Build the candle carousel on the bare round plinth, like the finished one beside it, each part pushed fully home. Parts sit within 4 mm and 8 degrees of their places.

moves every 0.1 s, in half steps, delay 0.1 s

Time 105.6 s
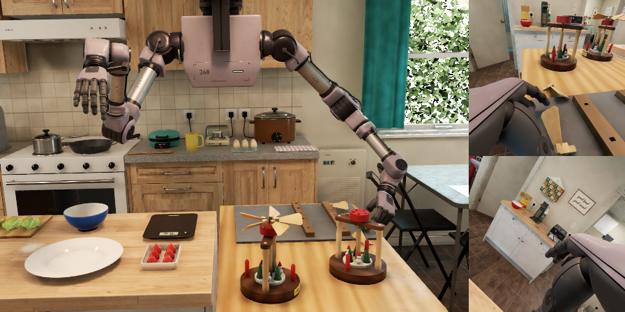C512 R412529544505597475518474405096t515488623i526605624m505606625r484606622l460602603e399552629 L617645632439579495490499600057t516502624i525404626m505456574r489460566l473462559e606545685

hold
hold
Lt500497500i500502500
Lt499493500i499506500
hold
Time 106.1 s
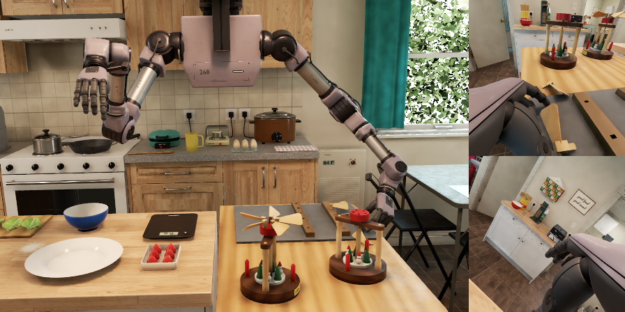C512 R412529544505597475519474405096t515488623i526605624m505606625r484606622l460602603e399552629 L617646633439579495491499600055t516501624i525406626m505456574r489460566l473462559e605545684

Lt499494500i499506500
Lt500498500i500501500
Lt500494501i500505501m500500499r500500499
Lt500493501i500506501m500500497r500500497l500500498
L500494500
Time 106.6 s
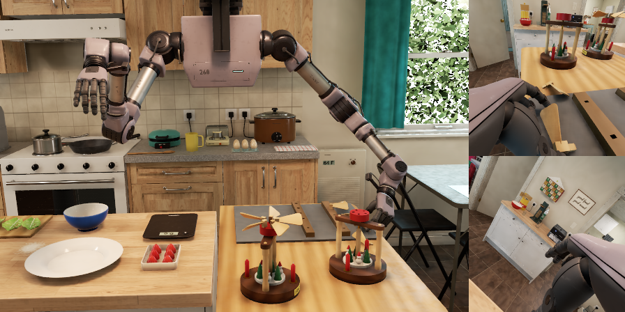C512 R412529544505597475518474405096t515488623i526605624m505606625r484606622l460602603e399552629 L617646633439579495491499600048t515497624i524410626m505456574r489460565l473462559e605545684

L500488500m500500497r500500497l500500497
L500482500m500500497r500500497
L500478500m500500497l500500498
L500474500m500500497r500499498l500499498
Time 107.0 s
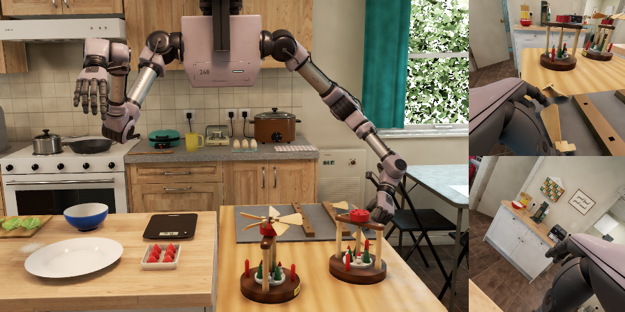C512 R412529544505597475519474405096t515488623i526605624m505606625r484606622l460602603e399552629 L617644632439579495491499600048t515496625i524410626m505456569r489460561l473462556e607542688

L500472500
L500480500
hold
hold
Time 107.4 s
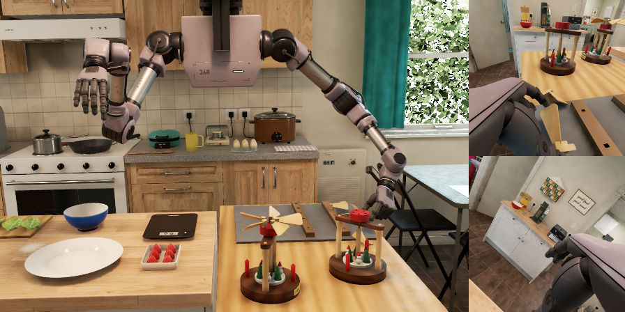C512 R412529544505597475519474405096t515488623i526605624m505606625r484606622l460602603e399552629 L617639633439579495491499600048t515496625i524410626m505456567r488459560l473461554e610538692

hold
L536492473512496497500
L572486444523490492500
L588478420529486488500
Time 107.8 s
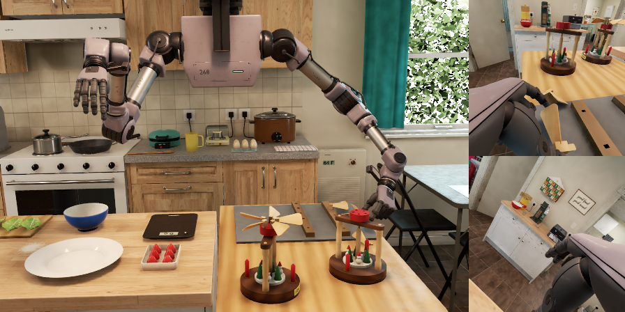C512 R412529544505597475518474405096t515488623i526605624m505606625r484606622l460602603e399552629 L621638629440580498489494599048t515496625i524410626m505456567r488459560l473461554e611538687

L577480419531482487500
L559484409531480483500
L540490398528480480500
L523492388526484476500
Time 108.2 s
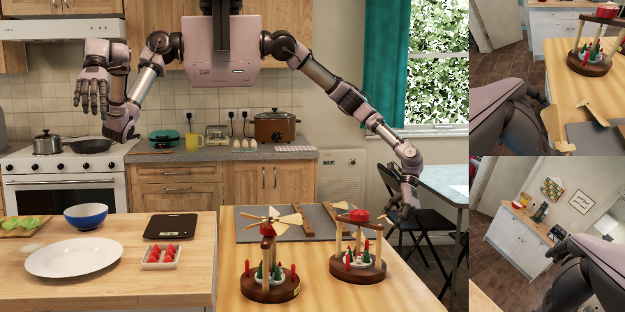C512 R412529544505597475518474405096t515488623i526605624m505606625r484606622l460602603e399552629 L636635612447584509475475593048t515496625i524410626m505456567r488459560l473461554e611540675

L514490386524486472500
L513482395526488470500
L511474411526490470500
L503466417525492468500t502494500
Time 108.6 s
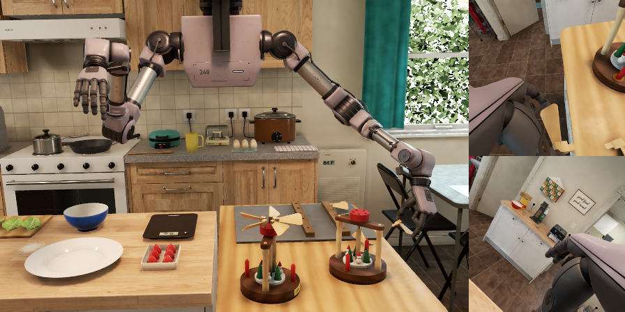C512 R412529544505597475518474405096t515488623i526605624m505606625r484606622l460602603e399552629 L640632591462590520460464585048t515496625i524410626m505456567r488459560l473461554e602547658

L493462420525494468500
L477454418523496466500
L463448417519496464500
L447442418515494463500
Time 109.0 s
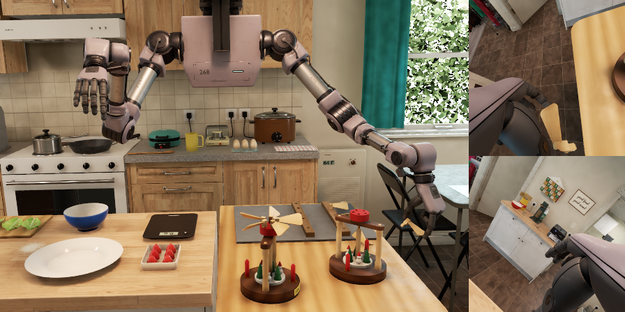C512 R412529544505597475518474405096t515488623i526605624m505606625r484606622l460602603e399552629 L639623575481592534448462576048t516496624i524410626m505456567r488459560l473461554e592550643

L437440419511492461500
L430438428507490461500
L424440434505488461500
L423444446505486461500
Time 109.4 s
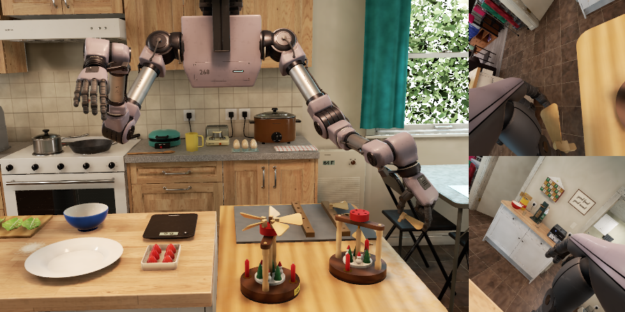C512 R412529544505597475518474405096t515488623i526605624m505606625r484606622l460602603e399552629 L628610560504592539434473570048t516496624i524410626m505456567r488459560l473461554e576553631

L418444453505486461500
L414450461505486463500
L415454469505486463500
L411456473507488461500
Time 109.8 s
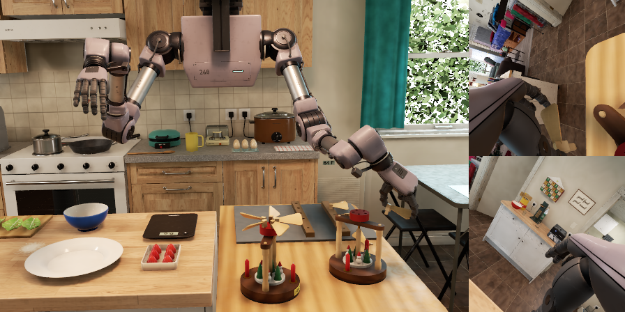C512 R412529544505597475518474405096t515488623i526605624m505606625r484606622l460602603e399552629 L612599551523587543422490562048t516496624i524410626m505456567r488459560l473461554e559552623

L414460477507490463500
L437486485504494474500t499495500
L467514495503498488500
L490520501502500496500
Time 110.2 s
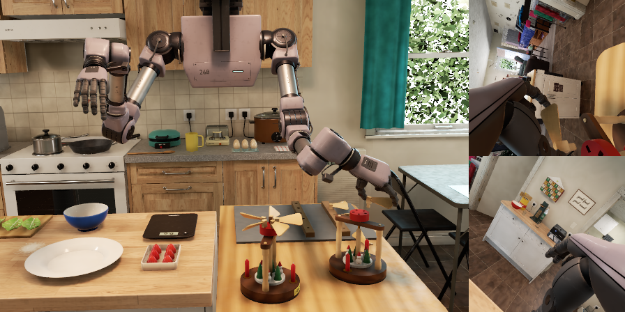C512 R412529544505597475519474405096t515488623i526605624m505606625r484606622l460602603e399552629 L598593547539579547418506557048t515496624i524410626m505456567r488459560l473461554e547550618

hold
hold
Lt502494501
hold
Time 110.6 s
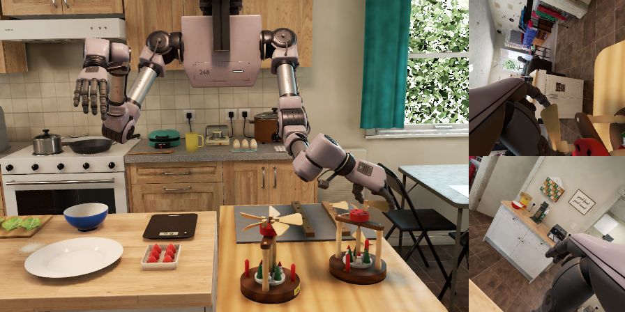C512 R412529544505597475519474405096t515488623i526605624m505606625r484606622l460602603e399552629 L598595547539579547418507557048t515496624i524410626m505456567r488459560l473461554e547550618

L500502500
L500504502
L500506502
L500508500
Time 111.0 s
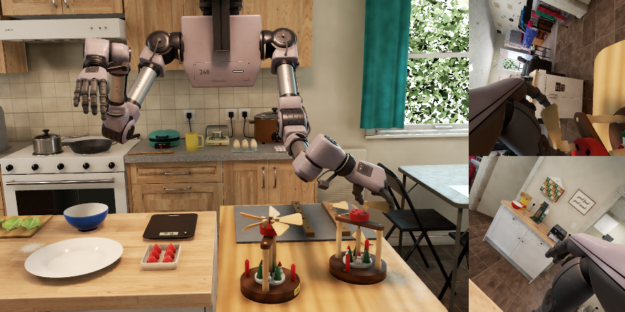C512 R412529544505597475519474405096t515488623i526605624m505606625r484606622l460602603e399552629 L598596547539579547418507557048t516496625i524410626m505456567r488459560l473461554e547550618

L500508500
L500508500
L500508500
L500508500
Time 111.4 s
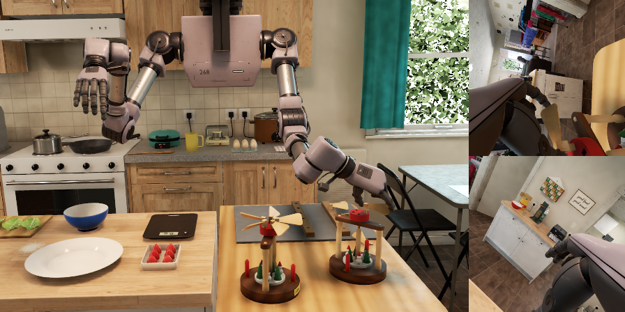C512 R412529544505597475518474405096t515488623i526605624m505606625r484606622l460602603e399552629 L598598547539579547418507557048t516496625i524410626m505456567r488459560l473461554e547550618

hold
hold
hold
L500504500502500500500
L500510500502498500500t500495500
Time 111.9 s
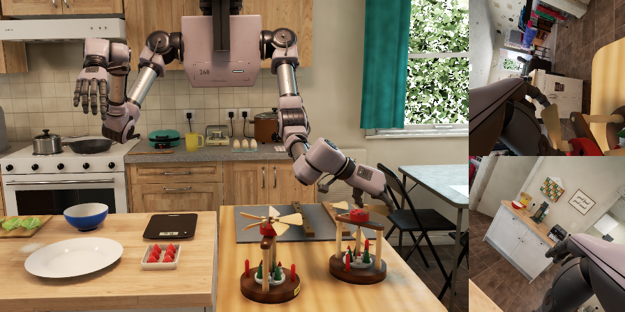C512 R412529544505597475518474405096t515488623i526605624m505606625r484606622l460602603e399552629 L598598547539579547418507557048t516496625i524410626m505456567r488459560l473461554e547550618

L500510500
L500510502502498502500
hold
hold
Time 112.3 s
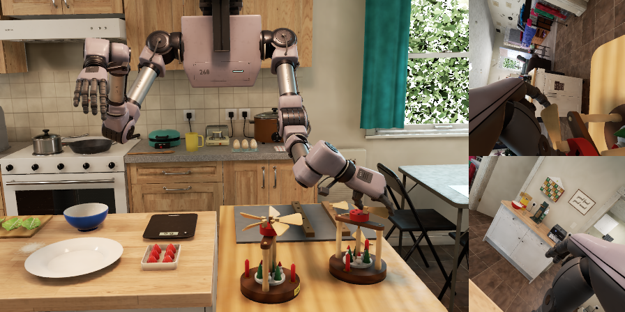C512 R412529544505597475518474405096t515488623i526605624m505606625r484606622l460602603e399552629 L598600547538578549417505556048t515496625i524410626m505456567r488459560l473461554e547549616

hold
Lt501497500i500503500
Lt500501500i500501500
Li500499500
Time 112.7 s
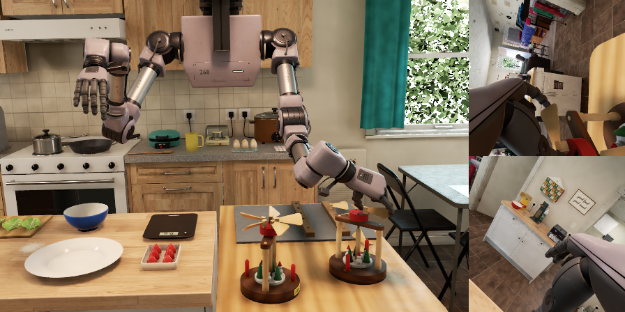C512 R412529544505597475518474405096t515488623i526605624m505606625r484606622l460602603e399552629 L598600547538578549417505556049t515497625i524410626m505456567r488459560l473461554e547549616

hold
Lt500501500i500499500
Li500499500
L500496498t500501500i500499500
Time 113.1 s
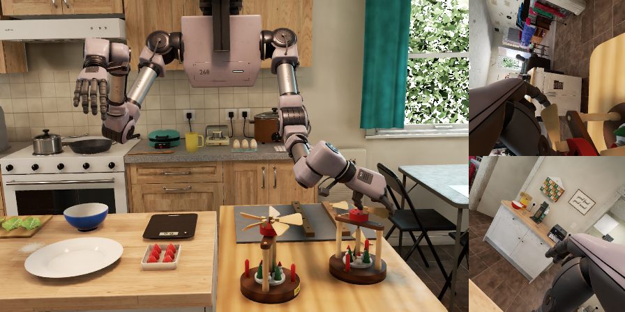C512 R412529544505597475518474405096t515488623i526605624m505606625r484606622l460602603e399552629 L598600547538578549417505556051t515498625i525408626m505456567r488459560l473461554e547549616

L498490498t500502500i500499500m500500501r500500501l500500501
L496478494t500502500i500499500m500500504r500501503l500501503
L493464491t500502500i500499500m500500505r500501504l500501504
L495456508500504500500i500499500m500500505r500501504
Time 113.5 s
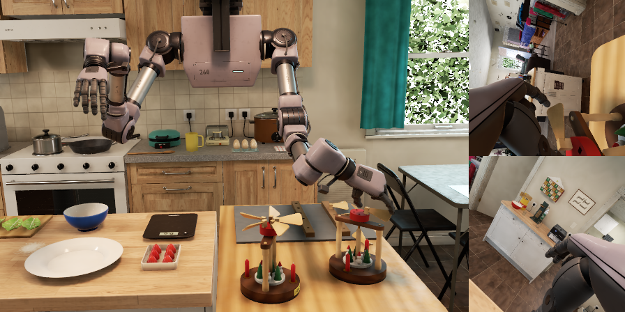C512 R412529544505597475518474405096t515488623i526605624m505606625r484606622l460602603e399552629 L597596546538578549417505556053t515500625i525407626m505456571r489460563l473462557e547548616

L502462550502512502500r500500503l500500502
L510476592504516504500t500502500i500498500m500500502
L513480609504520504500r500500501
L514484615504522506500
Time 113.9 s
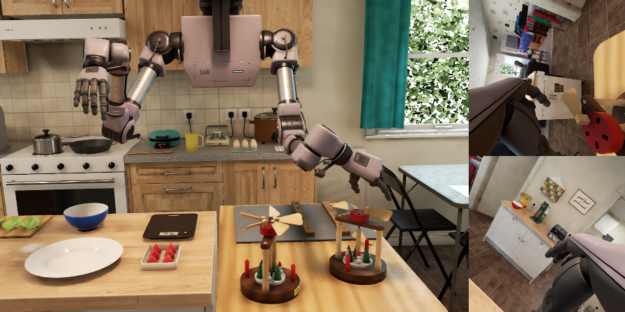C512 R412529544505597475519474405096t515488623i526605624m505606625r484606622l460602603e399552629 L598589561541579546424503564056t515502625i525405626m505456574r489460566l473462559e548561634

L514492619504522506500
L514504615504520504500
L513522609506520503500
L512546597506522503500
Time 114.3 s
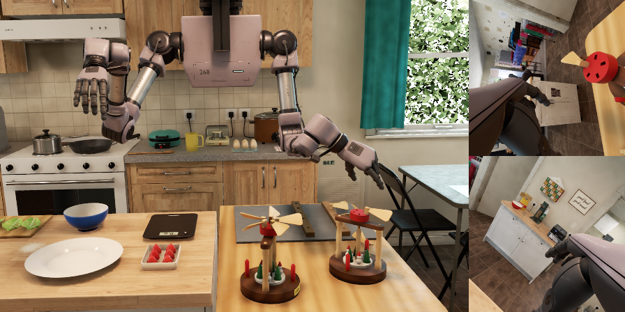C512 R412529544505597475519474405096t515488623i526605624m505606625r484606622l460602603e399552629 L601590584546579541435498576057t515502625i525405626m505456574r489460566l473462559e552569660

L510574569506522503500
L504598552506522503500
L503608538506520503500
L503610538504520504500
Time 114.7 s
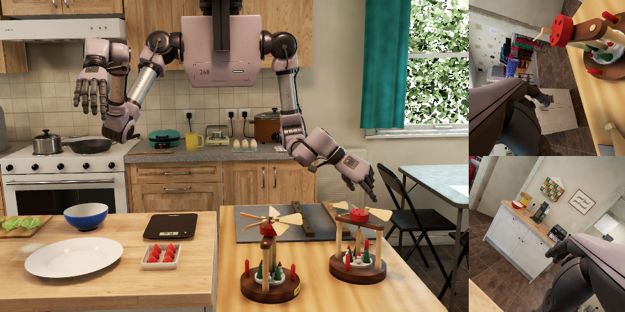C512 R412529544505597475518474405096t515488623i526605624m505606625r484606622l460602603e399552629 L603608596550578537448493585057t515502625i525405626m505456574r489460566l473462559e555570679

L505608538504520504500
L503608540504522504500
L503608538504522504500
L503596534504518504500
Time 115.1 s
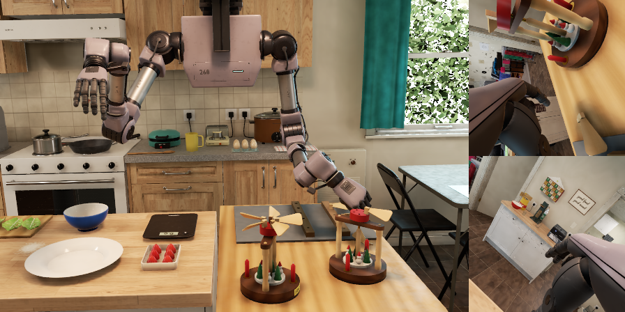C512 R412529544505597475519474405096t515488623i526605624m505606625r484606622l460602603e399552629 L603631604554578532461489591057t515502625i525405626m505456574r489460566l473462559e557569688

L502558520502512504500
L501518506
hold
hold
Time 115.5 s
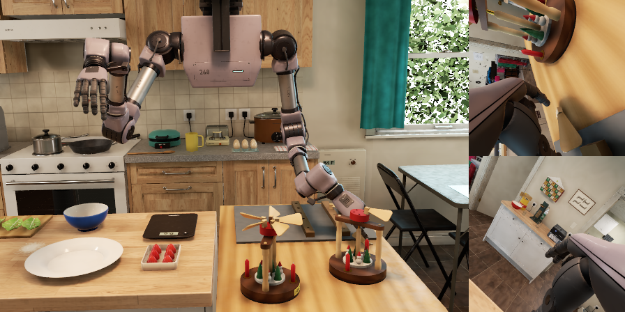C512 R412529544505597475519474405096t515488623i526605624m505606625r484606622l460602603e399552629 L604638606554579530466487593057t515502625i525405626m505456574r489460566l473462559e557569689

hold
L506514499
L510526501
L510528501
L506524503
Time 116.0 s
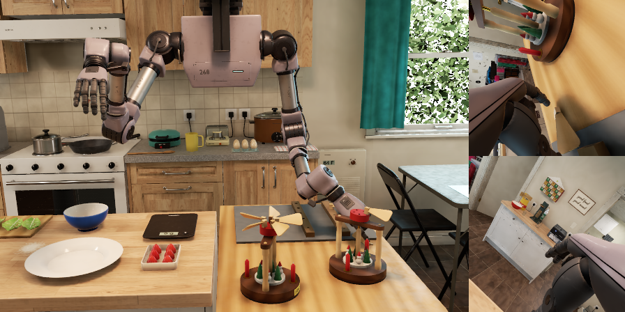C512 R412529544505597475518474405096t515488623i526605624m505606625r484606622l460602603e399552629 L605642606554579530466487593057t515502625i525405626m505456574r489460566l473462559e558569687

L504520504
L504516504
hold
hold
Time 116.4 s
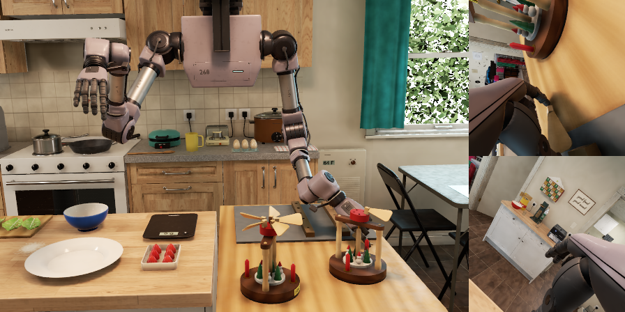C512 R412529544505597475518474405096t515488623i526605624m505606625r484606622l460602603e399552629 L606645607554579530466487593056t515502625i525406626m505456574r489460566l473462559e558569687

hold
Lt500499500
Lt501496500i500503500
hold
Lt500496500i500503500
Lt500496500i500504500
Lt500496500
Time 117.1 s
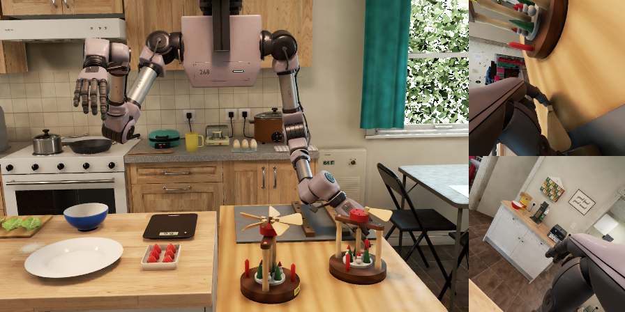C512 R412529544505597475518474405096t515488623i526605624m505606625r484606622l460602603e399552629 L606645607554579530466488593051t515498625i525408626m505456574r489460566l473462559e558569687

L500502500t500496500i500504500
Lt500498500i500502500
Lt500496500i500504500m500500497r500500498l500500498
L498496500r500500497
L498490500t500495500i499505500m500500497r500500497l500500497
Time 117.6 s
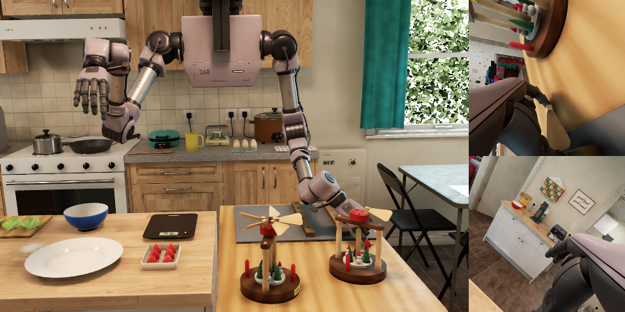C512 R412529544505597475519474405096t515488623i526605624m505606625r484606622l460602603e399552629 L606645607554579530466487593048t515496624i524409626m505456572r489460564l473462558e558569687

L500482500i499506500m500500497r500500497
L502476500t501495500m500500497l500499498
L500472500t501494500m500500497r500499498
L500472500
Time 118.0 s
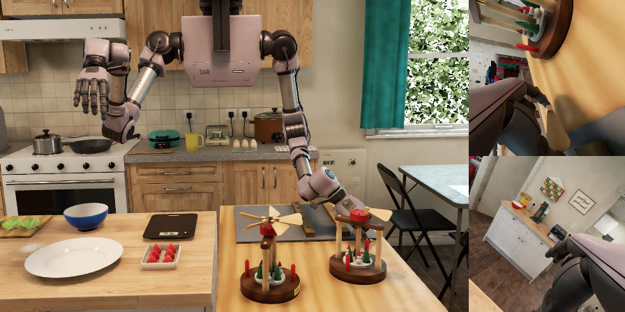C512 R412529544505597475519474405096t515488623i526605624m505606625r484606622l460602603e399552629 L606641607554579530466487593048t515496624i524410625m505456568r489460561l473461555e559569689

L500482500500498500500
hold
hold
hold
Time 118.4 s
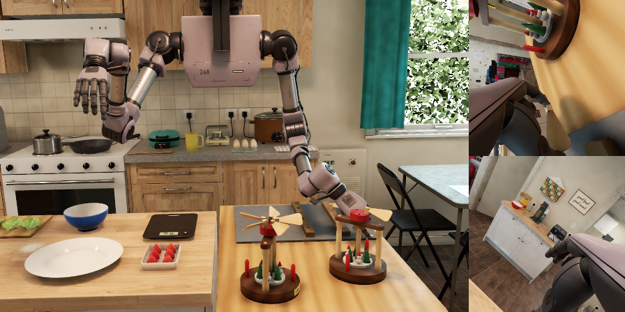C512 R412529544505597475518474405096t515488623i526605624m505606625r484606622l460602603e399552629 L606638607554579531466487593047t515496624i524410625m505456567r488459560l473461555e559568689

L497458484495498514500
L491416467488496527500
L490392455487496533500
L486396459489496535500
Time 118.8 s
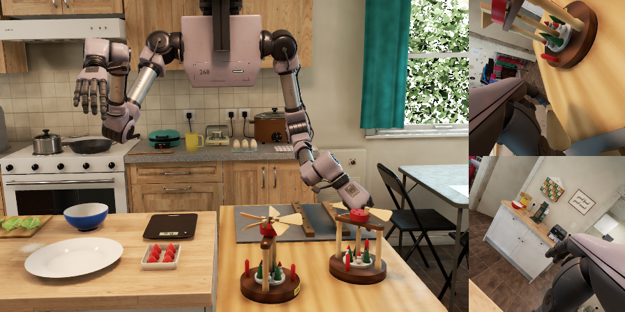C512 R412529544505597475519474405096t515488623i526605624m505606625r484606622l460602603e399552629 L604625602541587526465488593047t515496624i524410625m505456567r488459560l473461555e565567690

L486394457487496535500
L488394457487496535500
L488396459487496535500
L488396457489496535500
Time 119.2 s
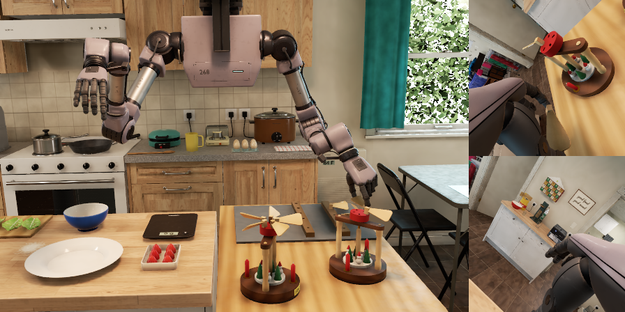C512 R412529544505597475519474405096t515488623i526605624m505606625r484606622l460602603e399552629 L600604592517597518466488593047t515496624i524410625m505456567r488459560l473461555e581562688

L486408451489496535500
L481422439487494537500
L475450424485494537500
L468474410485496535500
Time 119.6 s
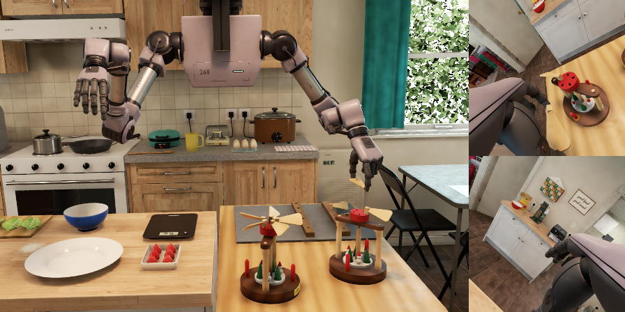C512 R412529544505597475518474405096t515488623i526605624m505606625r484606622l460602603e399552629 L596588580492599510466488593047t515496624i524410625m505456567r488459560l473461555e596554679

L464492401485496535500
L463498399485496533500
L463504397485494533500
L464508401483494534500
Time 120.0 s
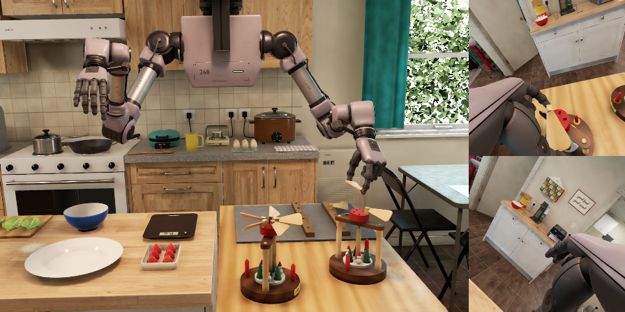C512 R412529544505597475518474405096t515488623i526605624m505606625r484606622l460602603e399552629 L587587559467594499466489593047t515496624i524410625m505456567r488459560l473461555e588559662

L464514401483494534500
L466520403483494532500
L464524403483496532500
L466526409484496529500
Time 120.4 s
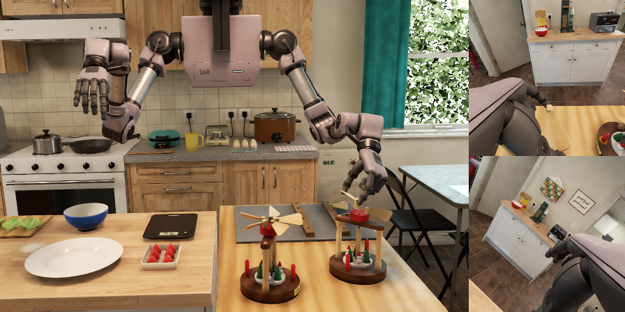C512 R412529544505597475518474405096t515488623i526605624m505606625r484606622l460602603e399552629 L579590538446583487466492594047t515496624i524410625m505456567r488459560l473461555e579559647

L479516442490496519500
L492508479
hold
hold
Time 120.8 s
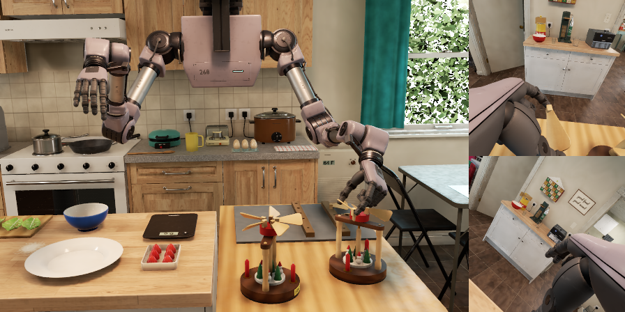C512 R412529544505597475519474405096t515488623i526605624m505606625r484606622l460602603e399552629 L575592530439577483465493593047t515496624i524410625m505456567r488459560l473461555e576558641

hold
hold
B497501500
B486504500
B471509500
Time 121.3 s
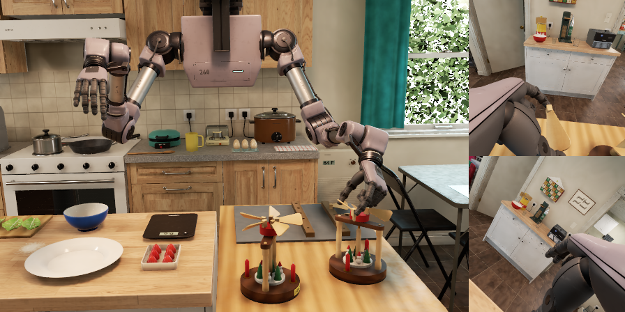C512 R412529545505597475519474405096t515488623i526605624m505606625r484606622l460602603e400552631 L576592531439578483465493593047t515496624i524410625m505456567r488459560l473461555e576558643

B457514500
B449518500
B444519499
B445519499
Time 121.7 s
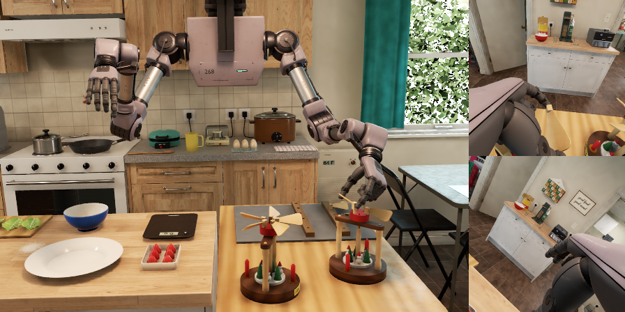C512 R417529563505597475519474405096t515488623i526605624m505606625r484606622l460602603e406552651 L581592549439578483465493593047t515496624i524410625m505456567r488459560l473461555e582558663

B451516499
B462513500
B477507500
hold
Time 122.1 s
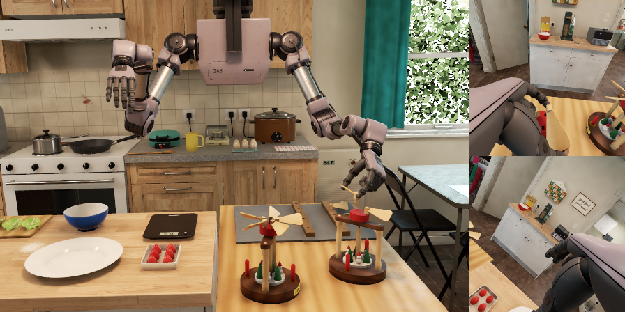C512 R423529582505597475518474405096t515488623i526605624m505606625r484606622l460602603e411552668 L587593568439578483465493593047t515496624i524410625m505456567r488459560l473461555e588558679

hold
hold
hold
hold
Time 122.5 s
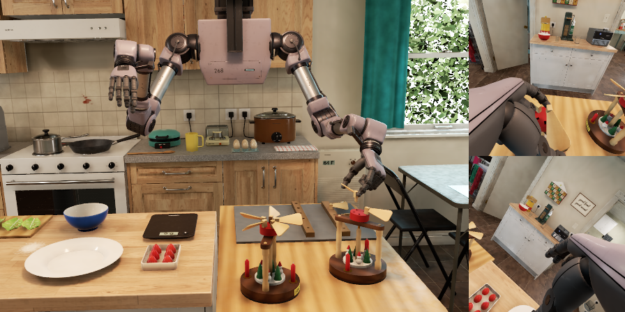C512 R423529582505597475518474405096t515488623i526605624m505606625r484606622l460602603e411552668 L587592568439578483465493593047t515496624i524410625m505456567r488459560l473461555e587558679

hold
L502508500
L504516498
L502520498500498500500
L502518500
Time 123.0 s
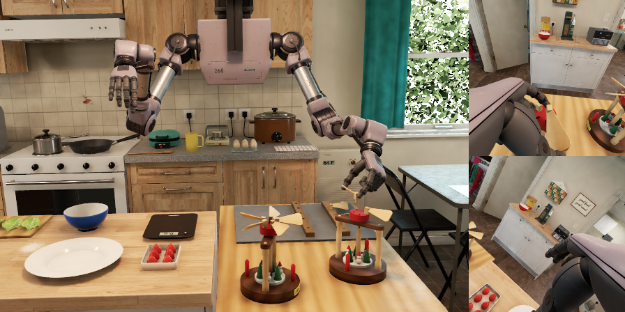C512 R423529583505597475518474405096t515488623i526605624m505606625r484606622l460602603e411552668 L587594568439578483465493593047t515496624i524410625m505456567r488459560l473461555e587558679

L500512502
hold
hold
L500502498500502500500
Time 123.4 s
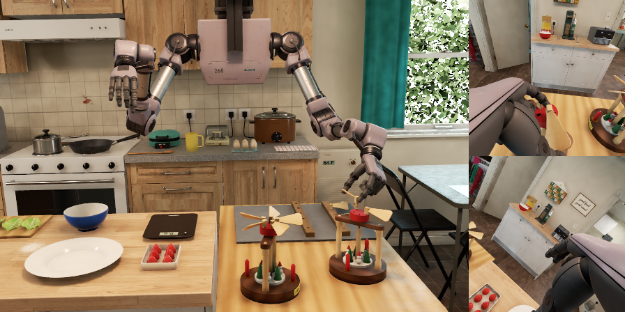C512 R423529583505597475518474405096t515488623i526605624m505606625r484606622l460602603e411552668 L587596568440578482464493593047t515496624i524410625m505456567r488459560l473461555e587558679

L502504496500504502500
L502506496
L502508500
L500510500
